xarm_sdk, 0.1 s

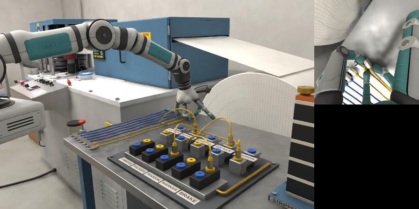R 806 -274 807, 22 -13 -97, -82 51 -25, 31, tips 0 -21 133, 113 -37 129, 13 18 132, -16 22 132, -113 -37 129. Base. Camera -289 -756 1189, 82 50 -26, 51 -86 -3
arm.set_servo_cartesian([805.5, -274.2, 807.4, -165.2, 0.1, -121.6])
arm.set_gripper_position(168)
arm.move_thumb(0.0, -21.3, 132.5)
arm.move_index(113.0, -36.9, 129.0)
arm.move_middle(13.2, 18.2, 132.4)
arm.move_ring(-16.0, 21.6, 131.8)
arm.move_little(-112.6, -36.6, 128.9)
base.move(0.0, 0.0, 0.0)

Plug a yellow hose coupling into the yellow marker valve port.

arm.set_servo_cartesian([805.6, -274.5, 807.4, -165.2, 0.1, -121.6])
arm.set_gripper_position(144)
arm.move_thumb(0.0, -17.3, 132.5)
arm.move_index(113.2, -37.1, 128.9)
arm.move_middle(10.2, 14.2, 132.4)
arm.move_ring(-16.9, 22.6, 132.4)
arm.move_little(-112.4, -36.4, 129.5)
base.move(-0.1, 0.2, 0.0)
